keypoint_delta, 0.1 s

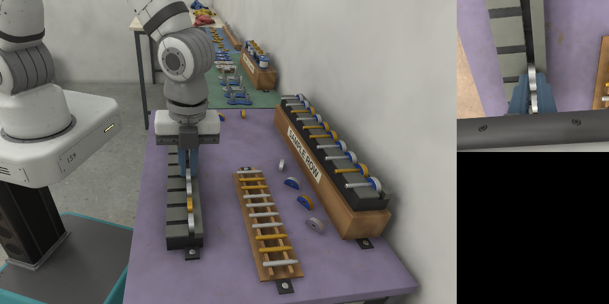R -57 351 441, -1 100 1, 99 1 16, 9. Camera 404, 4 57 82, 100 -7 0

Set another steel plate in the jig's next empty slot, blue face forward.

R500503500485500498515501502
